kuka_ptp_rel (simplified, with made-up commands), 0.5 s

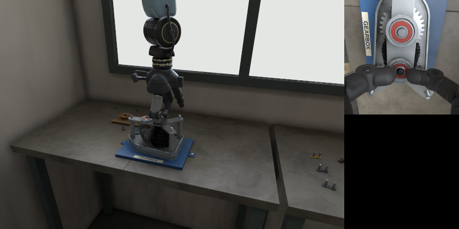R joints -31 65 -5 110 33 7 -38, 554 248 118, -1 -1 -100, 83 56 -1, 14, tips 0 -20 155, 30 125 157, 0 17 156, -30 124 157. Torso joints 837. Camera 147 -300 463, 57 70 -43, 78 -63 1

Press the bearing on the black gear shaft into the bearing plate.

PTP_REL {A1 0.27, A2 0.76, A3 0.26, A4 -0.45, A5 -0.10, A6 -0.37, A7 -0.03}
GRIP(19.5)
SET_thumb({thumb_x 0.0, thumb_y 7.3, thumb_z -4.3})
SET_index({index_x 0.0, index_y -5.1, index_z 4.6})
SET_middle({middle_x 0.0, middle_y -12.4, middle_z -5.9})
SET_ring({ring_x 0.0, ring_y -4.8, ring_z 4.3})
